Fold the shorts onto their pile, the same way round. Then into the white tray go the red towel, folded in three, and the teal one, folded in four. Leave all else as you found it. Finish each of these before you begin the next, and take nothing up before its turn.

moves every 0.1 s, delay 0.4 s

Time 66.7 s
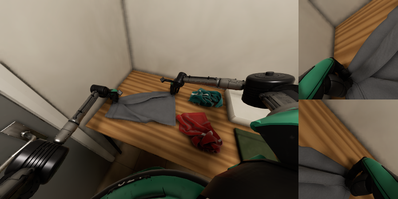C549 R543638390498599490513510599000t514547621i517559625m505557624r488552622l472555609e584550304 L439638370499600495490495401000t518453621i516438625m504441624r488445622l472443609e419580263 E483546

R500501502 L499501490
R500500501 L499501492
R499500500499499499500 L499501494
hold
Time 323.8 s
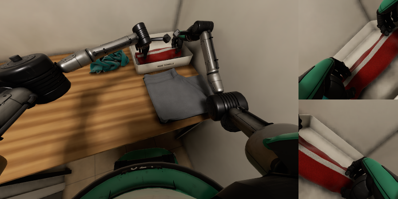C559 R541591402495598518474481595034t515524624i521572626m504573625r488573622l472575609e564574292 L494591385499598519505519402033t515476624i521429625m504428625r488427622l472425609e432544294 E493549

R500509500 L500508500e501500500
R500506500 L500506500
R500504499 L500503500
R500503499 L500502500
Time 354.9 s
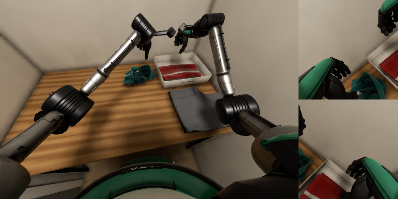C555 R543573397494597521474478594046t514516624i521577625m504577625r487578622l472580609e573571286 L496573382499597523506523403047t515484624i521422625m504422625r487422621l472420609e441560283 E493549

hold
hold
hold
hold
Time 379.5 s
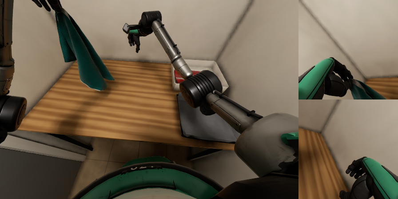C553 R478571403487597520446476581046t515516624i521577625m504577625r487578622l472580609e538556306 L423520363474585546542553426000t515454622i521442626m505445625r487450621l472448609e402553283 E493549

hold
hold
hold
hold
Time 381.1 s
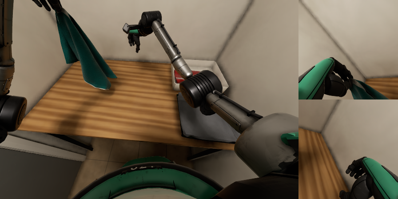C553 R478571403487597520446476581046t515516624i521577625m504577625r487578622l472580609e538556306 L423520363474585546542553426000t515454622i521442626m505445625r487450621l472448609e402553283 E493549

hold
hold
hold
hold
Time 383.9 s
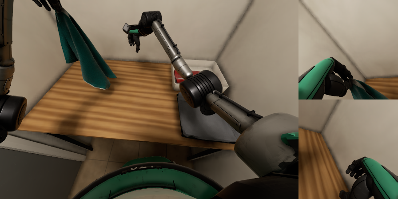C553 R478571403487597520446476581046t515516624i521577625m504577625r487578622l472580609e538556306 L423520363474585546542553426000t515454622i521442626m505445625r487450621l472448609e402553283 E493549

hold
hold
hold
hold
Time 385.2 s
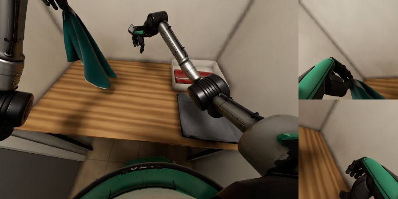C554 R485571400488597521448476582046t515516624i521577625m504577625r487578622l472580609e548561305 L429520367473585545544553427000t515454622i521442626m505445625r487450621l472448609e407551286 E493549

R531505486499502500500 L530502513
R530504486499502500500 L531502512
R530505486500502500500r500499500 L531503511501500500500
R530506487500503500500 L531502510
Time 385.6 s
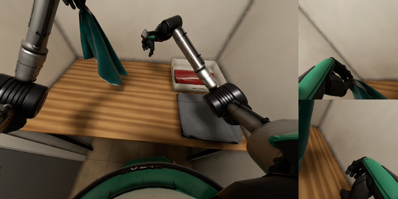C553 R499573393488597522451475583041t515520624i521575625m504576625r488576622l472579609e563567301 L441521373472585545545553428000t515454622i521442626m505445625r487450621l472448609e416548292 E493549

R530507487499503500500 L533504510
R530509486499502500500 L536506511e526491506
R531510486500502500500 L539509511e528491505
R530511487500503500500 L538512509e526492503
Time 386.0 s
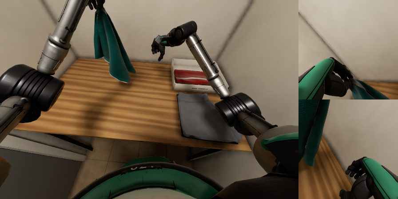C554 R512575387488597522453475585042t515518624i521575625m504576625r488576622l472578609e573572295 L454522378471585544546553429000t515454622i521442626m505445625r487450621l472448609e427546296 E493549

R526510488 L535513507e520490502
R517507492499502500500 L523516505e509491502
R509504496 L511519502e500497501
L499525500498500498500e493507499
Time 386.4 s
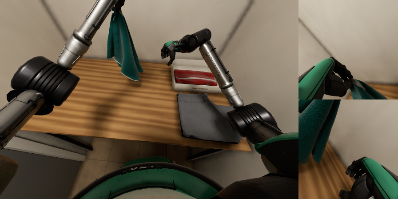C554 R525579381489597522457475587042t515518624i521575625m504576625r488576622l472578609e584575287 L469525383471585544546553429000t515454622i521442626m505445625r487450621l472448609e438542298 E493549

R500500499 L493531498496500497500
L490536496495500497500
L489536495495500497500
L487533494495500497500
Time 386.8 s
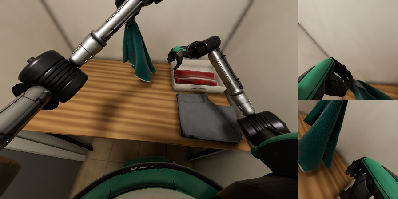C553 R533582378489597522459476588042t515518624i521575625m504576625r488576622l472578609e589577281 L480532385471585544546553429000t515454622i521442626m505445625r487450621l472448609e443539299 E493549

L485529494496500497500
R498499500 L482527493496500497500
R497499501 L479525492496500497500e478515492
R497500501 L476524491496501497500e475514490
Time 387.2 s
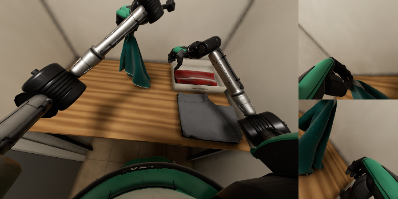C553 R534583377489597522459476588042t515518624i521575625m504576625r488576622l472578609e590577281 L477547384474589539548546426000t515454622i521442626m505445625r487450621l472448609e438547297 E493549

R496500501 L474523491496501498500e476516488
R495499501 L473522490496501498500e479518486
R495500501 L472522490496501498500
R495499502 L471521490496501498500
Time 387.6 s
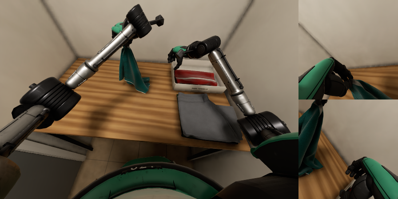C554 R533582377489597522459476588042t515518624i521575625m504576625r488576622l472578609e589576281 L469559381479592533550540423000t515454622i521442626m505445625r487450621l472448609e430555294 E493549

R494500502 L471522490496501498500
R493500502 L472522490496501498500
R492499502l500499500 L474522490497501497500
R490499502t500505500i500498500m500499500 L474523490497501498500
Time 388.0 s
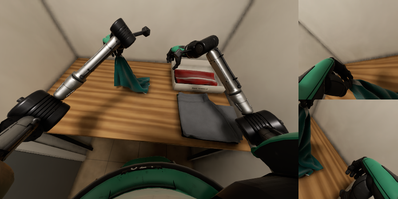C554 R531582378490597522459476588042t515518624i521575625m504576625r488576622l472578609e588577282 L458569376482594528550533420000t515454622i521442626m505445625r487450621l472448609e420562288 E493549

R488499502t500501500i500499500l500499500 L475523491496501498500
R486500503t500504500i500498500 L475523491496501498500
R483500504500500499500t500499500i500501500r500499500l500499500 L475523490497501498500
R480499504499500499500i501500500m500499500 L475524490497501498500e481502480
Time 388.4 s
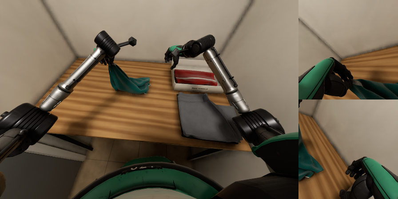C554 R528582379489597522459476588042t515518624i521575625m504576625r488576622l472578609e586577284 L446579372486596523549527417000t515454622i521442626m505445625r487450621l472448609e411568280 E493549

R479499504t500499500i500499500m500498500r500498500l500498500 L474523491497501498500
R478499504499500500500t500504500i500498500m500499500l500499500 L475523490497501498500
R477500504499500499500t500501500m500498500l500499500 L475523490496502498500
R476499505499500499500t500505499i500498500r500499500l500499500 L475523491497502499500
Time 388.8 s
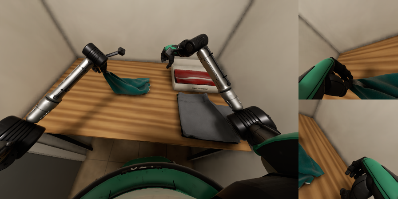C554 R522582380490597521459476588038t515521624i521573625m504575625r488575622l472577609e582577286 L436589368489598519549522415000t515454622i521442626m505445625r487450621l472448609e403571272 E493549

R476500505t500501500i500499500r500498500l500498500 L474523490497502499500
R475502504499500500500t500502500i500499500 L474523490497502498500
R475503503499500499500t500506500i500497500m500499500r500498500l500498500 L475521490497502498500
R476504503498500499500t500501500i500499500 L477520491497502498500
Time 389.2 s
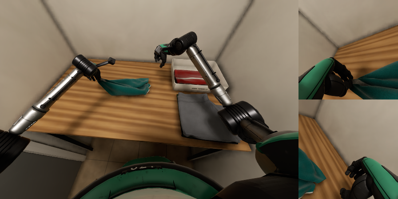C553 R513583382491598520459478589036t515522624i521572625m504573625r488573622l472576609e575576291 L425600364492599514547516413000t515454622i521442626m505445625r487450621l472448609e396572264 E493549

R478504504t500505499i500497500m500498500 L480517492497502499500
R483503503t500497500i500501500 L485513494498502499500
R488501502500500500500i500501500 L490508496
L495504497499501500500
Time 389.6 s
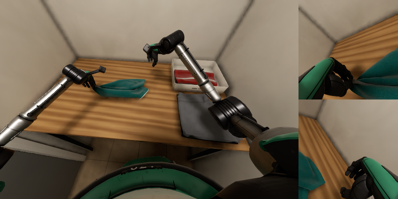C553 R502584384492598518459481589031t515525624i521570625m504572625r488571622l472574609e566574295 L414610360495599510545511411000t515454622i521442626m505445625r487450621l472448609e390571256 E493549

hold
R500500499
hold
hold
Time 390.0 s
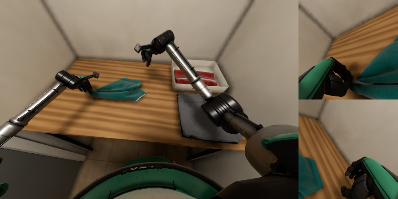C553 R495585386492598516459482589029t515526624i521570625m504570625r488571622l472573609e560573297 L407616357497600507543507410000t515454622i521442626m505445625r487450621l472448609e387570252 E493549

R500500500
R500501498t500499500m500501500
R499503495499502500500
R497506490498504499500t500498500i500501500m500502500r500501500l500501500
R495510486498506499500m500501500
R493513483498507499500t500498500i500502500m500502500r500502500l500502500
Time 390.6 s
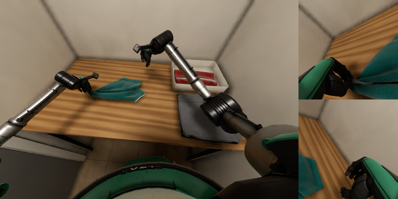C553 R494585386492598516459482589031t515524624i521570625m504570625r488571622l472573609e560573297 L407616357497600506542507410000t515454622i521442626m505445625r487450621l472448609e387570251 E493549

R492516480497508499500i500502500
R492518479497508499500t500498500i500502500r500502500l500502500
R493519480497508499500
R493520481497508499500
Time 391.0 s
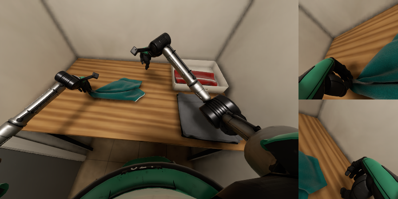C553 R493588382494599515464484592033t515523624i521571625m504572625r488571622l472573609e559575296 L407616357497600506542507410000t515454622i521442626m505445625r487450621l472448609e387570251 E493549

R493520483497508499500e498506495
R493522483497507499500e503501499
R494523484497507499500e502502498
R494522486497506499500
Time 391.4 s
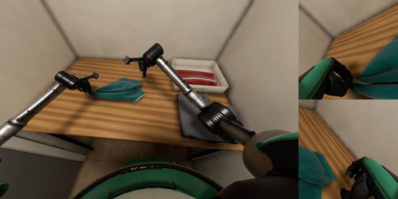C553 R490596373496599511475488596037t515521624i521573625m504573625r488574622l472576609e557580291 L407616357497600506542507410000t515454622i521442626m505445625r487450621l472448609e387570251 E493549

R495521488497505499500
R496517490497504500500
R497512493498503500500
R498507496499502500500
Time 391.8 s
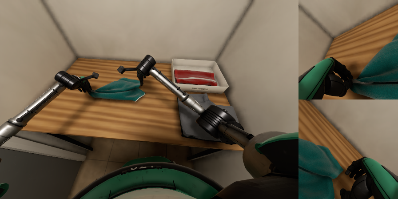C553 R487605366499600507486493599037t515521624i521573625m504573625r488574622l472576609e557582289 L407616357497600506542507410000t515454622i521442626m505445625r487450621l472448609e387570251 E493549

R499503498
hold
hold
R500501500
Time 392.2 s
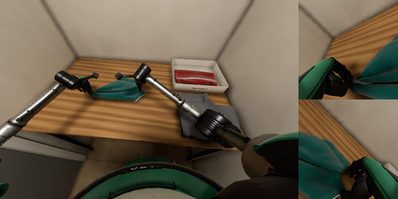C553 R485612361500600503492496600037t515521624i521573625m504573625r488574622l472576609e555585287 L407616357497600506542507410000t515454622i521442626m505445625r487450621l472448609e387570251 E493549

R500504500
R499507500
R499509500
R499511500
R499513500
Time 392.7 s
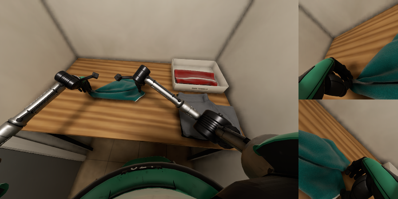C553 R485613361500600503493497600037t515521624i521573625m504573625r488574622l472576609e555585286 L407616357497600506542507410000t515454622i521442626m505445625r487450621l472448609e387570251 E493549

R498512500
R499511500
R499508500
R500505500
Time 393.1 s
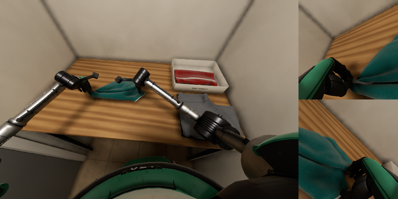C553 R484617361500600503493497600037t515521624i521573625m504573625r488574622l472576609e555586286 L407616357497600506542507410000t515454622i521442626m505445625r487450621l472448609e387570251 E493549

R500502500
hold
hold
hold
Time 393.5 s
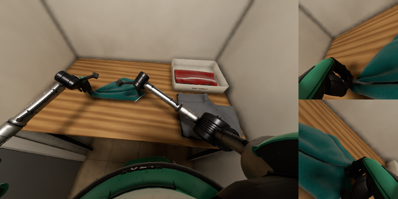C553 R484622361500600503493497600037t515521624i521573625m504573625r488574622l472576609e554587285 L407616357497600506542507410000t515454622i521442626m505445625r487450621l472448609e387570251 E493549

R500500500
R500502500
R500503500
R500503499
R500503500
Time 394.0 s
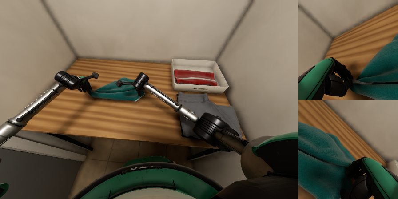C553 R484623361500600503493497600037t515521624i521573625m504573625r488574622l472576609e554587284 L407616357497600506542507410000t515454622i521442626m505445625r487450621l472448609e387570251 E493549

R500503500
R500503500
R500503500
R500503500
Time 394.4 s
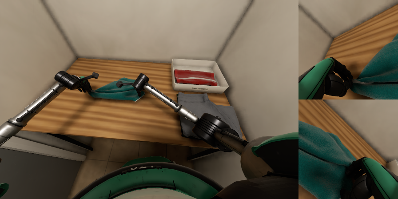C554 R484624361500600503493497600037t515521624i521573625m504573625r488574622l472576609e554587284 L407616357497600506542507410000t515454622i521442626m505445625r487450621l472448609e387570251 E493549

R500504500
Rt500500501
hold
hold
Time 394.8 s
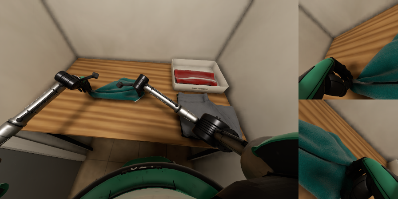C553 R484625361500600503493497600037t515521624i521573625m504573625r488574622l472576609e554587284 L407616357497600506542507410000t515454622i521442626m505445625r487450621l472448609e387570252 E493549

hold
hold
Rt501500500
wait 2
Rt501503500i500499500r500496500l500496500
Rt501511498i500495499m500498500r500494500l500494500
Rt502519495i500491498m500496499
Rt502520495i500490498m500495499
Rt502519494i500490498m500494499r500498500l500498500
Rt501510497m500495499r500497500l500497500
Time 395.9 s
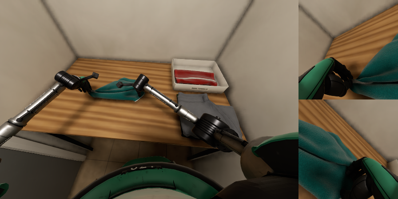C553 R483625362499600503493497600037t515521624i521572625m504573625r488572622l472573609e554587284 L407616357497600506542507410000t515454622i521442626m505445625r487450621l472448609e387570252 E493549

R501502499t500501501i500497500m500496500r500496500l501496500
R501503499t499494503i500500501r500496500l501496500
Rt499493503i500501501m500499501r500496500l500496500
R500504499t499493503r500497500l500497500
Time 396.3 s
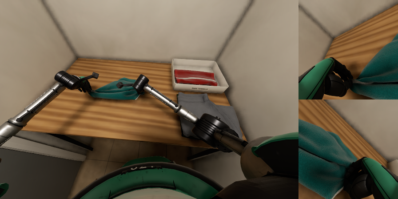C554 R483626361500600503493497600004t517545618i521561623m504566624r488567622l472569609e554587284 L407616357497600506542507410000t515454622i521442626m505445625r487450621l472448609e387570251 E493549

Rt499493502i500502501r500498500l500498500
Rt499494502i500503501m500500501
Rt499494502m500501501
Rt499493502i500504501r500503500l500503500
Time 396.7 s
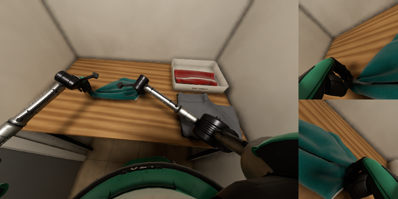C553 R483626362499600504493496600007t516540621i521561624m504564624r488562622l472564609e554587284 L407616357497600506542507410000t515454622i521442626m505445625r487450621l472448609e387570252 E493549

Rt499492502r500504500l500504500
Ri500503501r500504500l500504500
Rt500495502i500503501r500499500l500499500
R501504499t501504499i500499500m500499500r500496500l500496500
Rt501512496i500494498m500497499
Rt502517494i500491498m501495499
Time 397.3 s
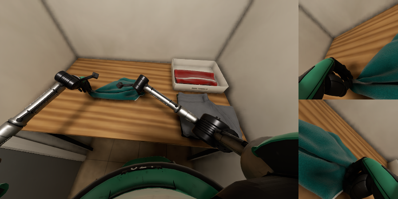C553 R483626362499600504493496600013t515536623i521563624m504564624r488563622l473565609e554587284 L407616357497600506542507410000t515454622i521442626m505445625r487450621l472448609e387570252 E493549

Rt503523490i499487496m501493498
Rt503519490i499488496m500493498r500499500l500499500
R501504499t502513494r500498500l500498500
R501504499500501499500t502505498i500491497m500498500r500497500l500497500
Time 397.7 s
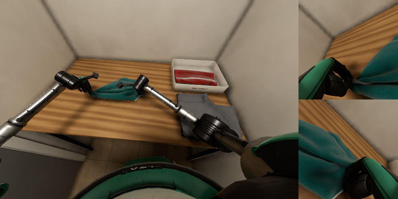C553 R483626361499600504493496600009t516539622i521562624m504563624r488561622l473563609e554587284 L407616357497600506542507410000t515454622i521442626m505445625r487450621l472448609e387570252 E493549

Rt501501500i500493498r500497500l500497500
R501504500t501497502i500495499m500500501r500497500l500497500
Rt501498502
hold
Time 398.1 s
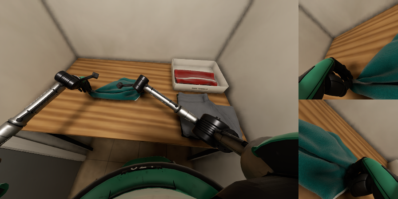C553 R483626361499600504492496600000t516553617i521558623m504556622r488560622l473562609e554587284 L407616357497600506542507410000t515454622i521442626m505445625r487450621l472448609e387570252 E493549

Rt502507497i499491497m500498499r500499500
Rt503512495i499489496m500497499
Rt504519489i499484493m501494498l500499500
Rt504521487i499482492m501494497
Rt505521487m500493497r500499500l500498500
Ri498482492m500493497
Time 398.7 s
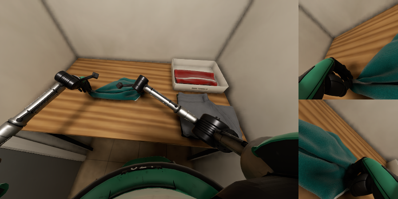C553 R483626362500600504493496600000t515551619i521557624m504556623r488556622l472558609e553587284 L407616357497600506542507410000t515454622i521442626m505445625r487450621l472448609e387570252 E493549

Ri497482492r500499500
R500500500500500500500t500488507i498500502m500500503r500495500l500495500
Rt500489507m500500503l500494500
Rt500491506i500496501m500498502r500495500l500495500
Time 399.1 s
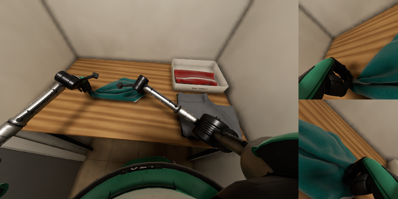C553 R484626362500600504493496600000t515554618i523556624m504555623r488555622l472556609e553587284 L407616357497600506542507410000t515454622i521442626m505445625r487450621l472448609e387570252 E493549

Rt500496503i500493499m500495500r500496500
Rt500497502i500492499m500495500
Ri500491498m500495500
R500501500t501501500m501497499
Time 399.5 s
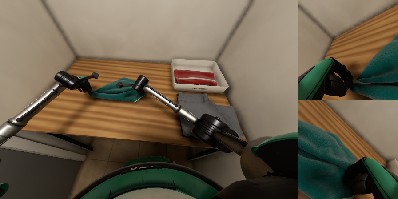C553 R483625362500600505493495600000t515551621i521558626m504553625r488551622l472552610e554587284 L407616357497600506542507410000t515454622i521442626m505445625r487450621l472448609e387570252 E493549

R500498499t503517493i498484494m501493496
R501495498t505532482i497477489m501489493
R501492498t506536477i496473487m501487492
R500491498t506535478i496474487
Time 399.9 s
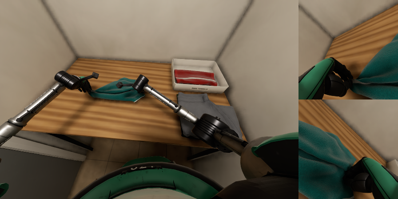C553 R484625362500600505493495600000t514548624i522555627m504549627r488547622l472549610e554587284 L407616357497600506542507410000t515454622i521442626m505445625r487450621l472448609e387570252 E493549

R500493498501499500500t505534479i497474488
R500494497t504521488i497481491m500493495r500503500l500503500
R500495497t501503498i498492497m500499498r500505500l500504500
R500496497t500485502i499503499m500507499r500508500l500511501
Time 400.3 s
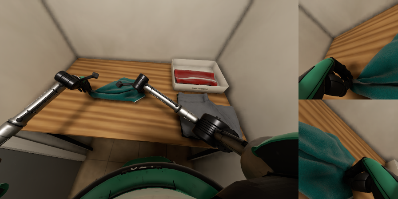C554 R484623361500600504493496600000t515551623i522554627m506549626r488547622l472549610e554587284 L407616357497600506542507410000t515454622i521442626m505445625r487450621l472448609e387570251 E493549

R500497496501500500500t500489502i498499499m500503500r500504500l500504500
R499497495t500485502i499505500m499509501r500507500l500507500
R499497495501500500500t500493501i499501499m500504500r500503500l500501499
R499498495501500500500t500492500i499506499m500507500r500508500l501506499
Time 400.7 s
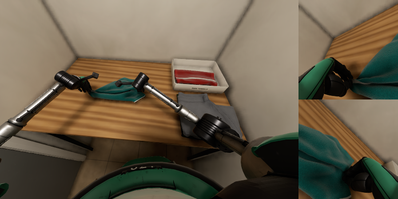C553 R484620360500600505493495600000t515551622i523554626m504550625r488549622l472552609e555587284 L407616357497600506542507410000t515454622i521442626m505445625r487450621l472448609e387570251 E493549

R499499496501500500500t500497500i500502499m500502500r500503500l500502500
R500499497501500500500t500493500i500507500m500507500r500507500l500507500
R500500498t500489500i500511500m500511500r500510500l500510500
R500500499t500485500i500515500m500515500r500513500l500512500
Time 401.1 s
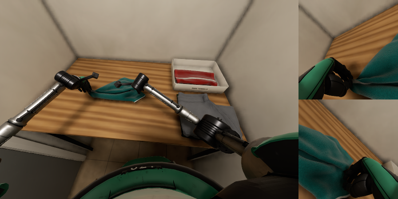C553 R483619358500600507493493599005t515537624i521557626m504557625r488557622l472560610e555588283 L407616357497600506542507410000t515454622i521442626m505445625r487450621l472448609e387570251 E493549

Rt500486500i500513500m500513500r500511500l500513500
Rr500509500l500509500
hold
hold
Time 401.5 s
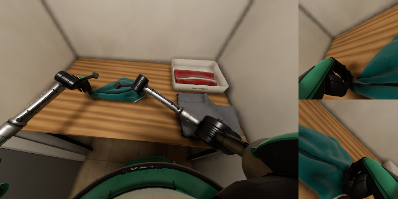C553 R483619357500600508493492599021t515529624i521565625m504565625r488565622l472567609e556588282 L407616357497600506542507410000t515454622i521442626m505445625r487450621l472448609e387570251 E493549

hold
hold
R499500500
R499502500
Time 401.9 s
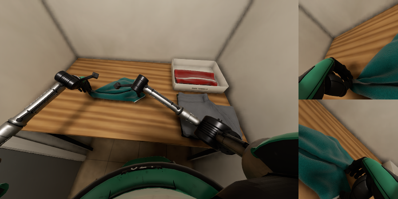C553 R483619357500600508493492599047t515516624i521578625m504578625r488578622l472580609e556588282 L407616357497600506542507410000t515454622i521442626m505445625r487450621l472448609e387570251 E493549

R498503500
R497504500
R496505500
R496505501
R497505501
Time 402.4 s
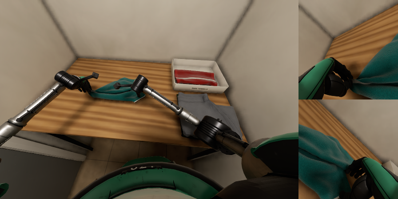C553 R483620357500600508493492599047t515516624i521578625m504578625r488579622l472580609e555588282 L407616357497600506542507410000t515454622i521442626m505445625r487450621l472448609e387570251 E493549

R497504500499501500500
R498503500
R498502500
hold
